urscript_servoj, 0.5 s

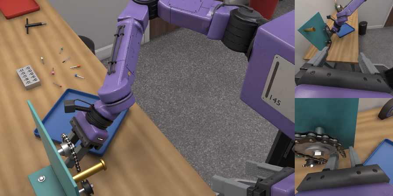R joints 103 67 65 115 25 60 57, 608 -294 55, 75 -4 -66, -6 -100 0, 34. L joints 131 71 61 136 126 35 -67, 396 53 219, 19 -86 -47, -93 -1 -36, 94. Torso joints 686. Camera 724 232 766, -41 -58 -71, -81 58 -1
servoj([1.7989, 1.1660, 1.1416, 2.0038, 0.4423, 1.0532, 0.9915]) # right
rq_move(162) # right
servoj([2.2832, 1.2388, 1.0675, 2.3671, 2.2027, 0.6151, -1.1672]) # left
rq_move(0) # left
set_torso([0.686])

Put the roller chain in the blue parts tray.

servoj([1.7909, 1.1669, 1.1481, 2.0034, 0.4381, 1.0537, 0.9918]) # right
rq_move(254) # right
servoj([2.2815, 1.2397, 1.0659, 2.3683, 2.2016, 0.6131, -1.1677]) # left
